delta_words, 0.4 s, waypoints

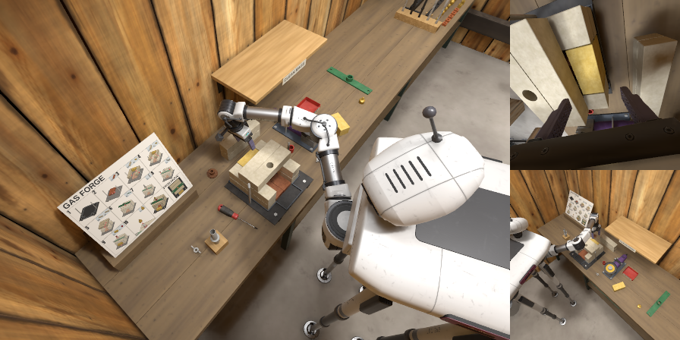R -56 1051 802, 27 96 5, -73 17 66, 80. Base. Camera 1252, -1 85 53, 100 1 0

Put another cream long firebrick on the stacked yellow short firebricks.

R left 79 down 45 away 92 tipaway 19 tipright 5 B500500500
